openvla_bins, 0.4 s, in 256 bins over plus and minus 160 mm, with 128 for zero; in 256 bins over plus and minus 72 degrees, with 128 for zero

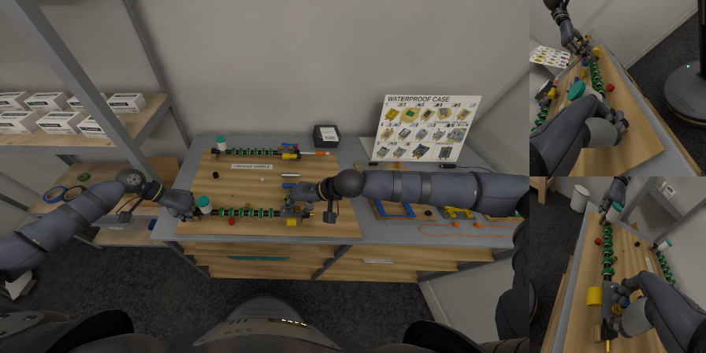R 115 116 616, 0 64 77, -89 -35 29, 23, tips 14 28 124, 23 66 125, 6 66 125, -10 41 61, -21 39 57. L -277 148 647, 2 63 78, -100 0 3, 0, tips 35 -65 102, 20 -42 64, 5 -40 64, -10 -37 59, -22 -37 55. Base. Head 2 50. Camera 631, 0 -64 -76

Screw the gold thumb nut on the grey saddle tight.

129 127 129 128 98 91 62 128 128 128 128 128 128 128 128 128 128 128 129 128 128 129 128 128 128 128 128 128 0 128 128 128 128 128 128 128 128 128 128 128 128 128 128 128 128 128 128 128 128
